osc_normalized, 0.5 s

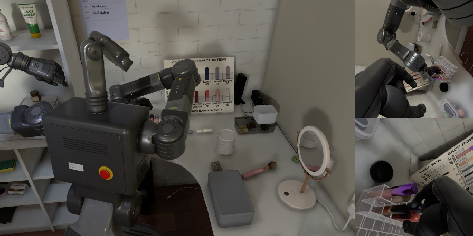R 435 14 101, 3 -40 -92, 100 -3 5, 14, tips 15 26 125, 15 68 126, 6 43 74, -10 40 66, -22 39 59. L 240 283 351, 59 -11 -80, 4 99 -10, 20, tips 15 -22 125, 16 -71 126, 6 -43 74, -10 -40 66, -21 -39 59. Base. Camera -565 -414 862, 79 21 -58, 26 -97 -1

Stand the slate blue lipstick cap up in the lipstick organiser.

[0.151, -0.593, 0.055, 0.282, 0.013, -0.114, 0.59, -0.001, -0.013, 0.000, 0.000, 0.010, 0.000, 0.000, 0.000, 0.000, 0.000, 0.000, 0.000, 0.000, 0.000, 0.000, -0.001, -0.004, 0.001, 0.000, 0.000, 0.000, 0.58, 0.000, 0.000, 0.000, 0.000, 0.000, 0.000, 0.000, 0.000, 0.000, 0.000, 0.000, 0.000, 0.000, 0.000, 0.000, 0.000, 0.000, 0.000]
